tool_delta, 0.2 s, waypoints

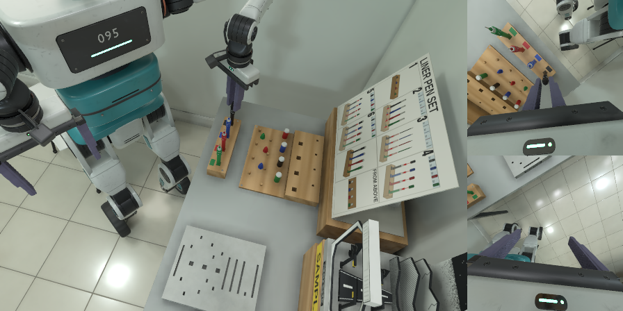R -318 556 319, 0 100 0, -75 0 -66, 128. L 50 681 653, 0 100 0, -65 0 76, 21. Base. Camera 817, 6 83 56, 100 -7 0

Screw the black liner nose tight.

R500500500 L500500500500500500479 B500500500
